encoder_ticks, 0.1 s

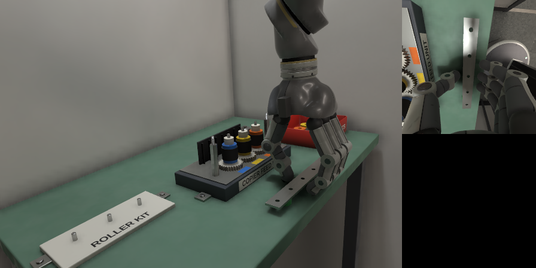R joints -30 38 -52 119 25 55 106, 495 -112 27, -6 -1 -100, -98 -21 6, 39, tips 0 -33 176, 30 30 178, 0 30 178, -30 30 178. Torso joints 686. Camera 180 319 276, 79 -54 -30, -58 -81 -9
1712,2481,1454,3399,2338,2669,3253,39,0,-33,176,30,30,178,0,30,178,-30,30,178,686

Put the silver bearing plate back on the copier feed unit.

1710,2482,1454,3402,2344,2659,3254,39,0,-33,176,30,30,178,0,30,178,-30,30,178,686
